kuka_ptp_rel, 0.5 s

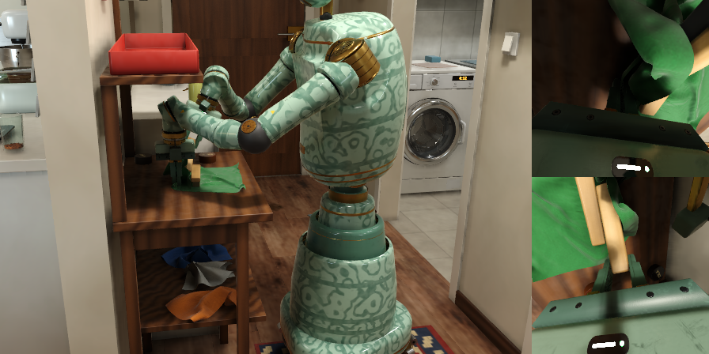R joints 48 18 -47 117 150 141 86, 495 -91 875, 41 4 -91, 91 6 41, 27. L joints 63 6 -57 71 88 -123 3, 545 40 794, 0 -1 -100, -100 -1 0, 3. Torso joints 269. Base. Camera 572 1622 1324, -17 -93 -31, -98 18 0

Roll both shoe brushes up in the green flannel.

R: GRIP(17.6)
L: PTP_REL {A1 1.77, A2 -1.28, A3 0.30, A4 -3.04, A5 0.10, A6 -0.15, A7 -1.26}
L: GRIP(0.0)
